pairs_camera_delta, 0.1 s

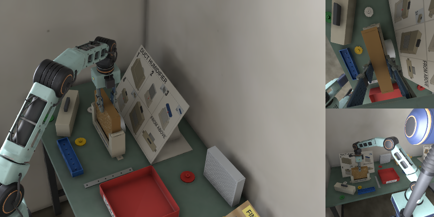R -218 -14 1917, -5 72 69, 89 -28 35, 35. Base. Camera 1507, 5 -72 -69

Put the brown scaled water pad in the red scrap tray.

position x=+2 y=-35 z=-32 grip=-8 | base forward=+0 left=+0 turn_left=+0.0
